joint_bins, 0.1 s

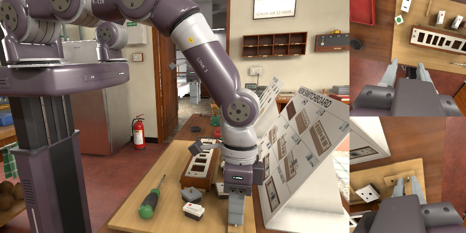R joints 7 82 1 63 0 35 -6, 559 -247 53, -1 0 -100, -1 -100 0, 20. L joints 0 25 29 108 0 18 0, 399 190 213, 1 0 -100, 0 -100 0, 47. Torso joints 868. Base. Camera 551 -662 363, -26 93 -24, 96 26 -3

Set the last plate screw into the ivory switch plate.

128 130 128 126 128 128 128 52 128 128 128 128 128 128 128 128 128 128 128 128
